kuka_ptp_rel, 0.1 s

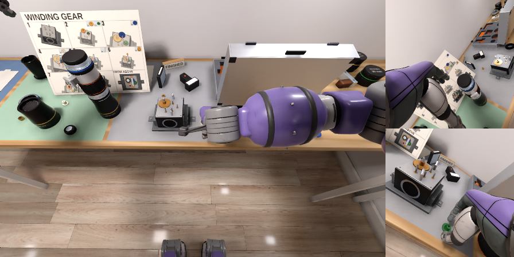R joints 91 34 -101 121 25 -81 99, 433 -39 55, 1 4 -100, 100 -1 1, 14, tips 15 27 124, 15 68 125, 6 44 74, -10 40 66. L joints 118 78 -69 86 103 -83 -20, 483 422 373, 0 0 -100, -86 50 0, 96, tips 15 12 123, 21 -106 124, 4 -106 125, -13 -107 122. Torso joints 468. Base. Head 0 57. Camera 139 0 522, 54 0 -84, 0 -100 0

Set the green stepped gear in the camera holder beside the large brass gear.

R: PTP_REL {A1 0.01, A2 -0.13, A3 0.06, A4 -0.06, A5 0.08, A6 -0.10, A7 -0.02}
R: GRIP(14.0)
L: PTP_REL {A1 -0.04, A2 -0.01, A3 -0.02, A4 -0.16, A5 0.04, A6 0.02, A7 -0.15}
